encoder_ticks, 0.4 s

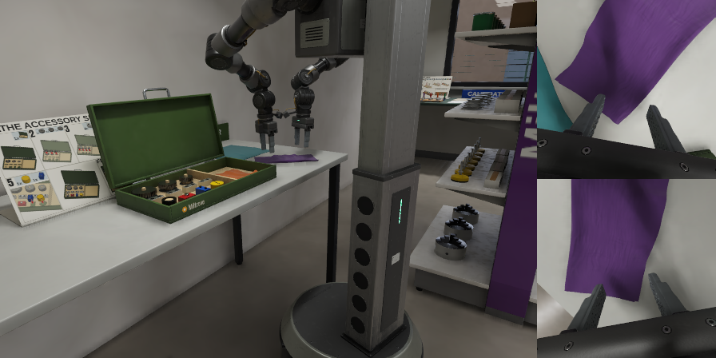R joints 68 19 -113 96 -58 -23 82, 413 -127 65, 1 6 -100, 99 -14 0, 62. L joints 68 7 -113 83 -59 -17 67, 438 52 65, 0 -6 -100, -99 14 0, 60. Torso joints 944. Base. Camera -723 967 391, 75 -59 -30, -62 -78 -2
2816,2261,763,3137,1391,1782,2978,62,2825,2124,767,2995,1375,1850,2812,60,944,0,0,2048

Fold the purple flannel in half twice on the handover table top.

2840,2241,752,3095,1421,1839,2798,58,2796,2141,813,3053,1351,1789,2996,56,943,0,0,2048
